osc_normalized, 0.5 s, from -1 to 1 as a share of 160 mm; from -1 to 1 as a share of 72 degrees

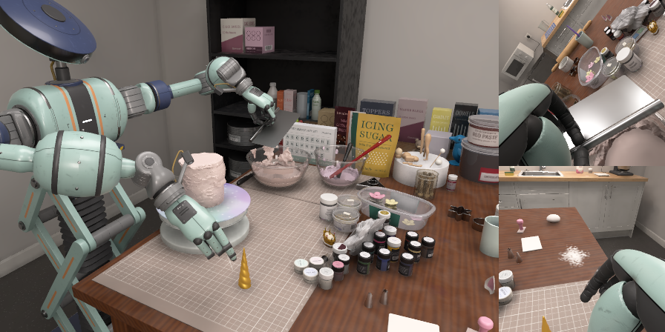R 705 -162 116, 26 43 -86, 87 -49 2, 33, tips 15 14 124, 15 80 125, 6 44 74, -10 40 66. L 511 392 211, 9 27 -96, -100 5 -8, 0, tips 18 -36 106, 19 -55 108, 6 -45 63, -10 -43 55. Camera 1085 -707 553, -47 80 -36, 87 50 -1

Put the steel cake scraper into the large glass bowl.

[0.000, 0.000, 0.000, 0.000, 0.000, 0.000, 0.30, 0.000, 0.000, 0.000, 0.000, 0.000, 0.000, 0.000, 0.000, 0.000, 0.000, 0.000, 0.000, -0.016, 0.358, -0.341, 0.013, 0.041, 0.007, 1.00, 0.000, 0.000, 0.000, 0.000, 0.000, 0.000, 0.000, 0.000, 0.000, 0.000, 0.000, 0.000]
